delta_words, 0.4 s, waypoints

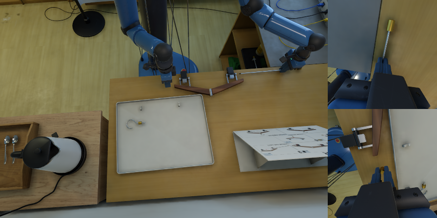R 4 828 413, 8 99 -12, 8 -13 -99, 13. L 644 883 520, 1 100 0, 9 0 -100, 4. Base. Camera 897, -2 95 32, 100 2 0

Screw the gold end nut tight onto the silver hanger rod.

R right 21 down 19 away 11 tipaway 2 ccw 1 tipleft 1 close 13 L right 0 tipaway 0 close 4 B500500500
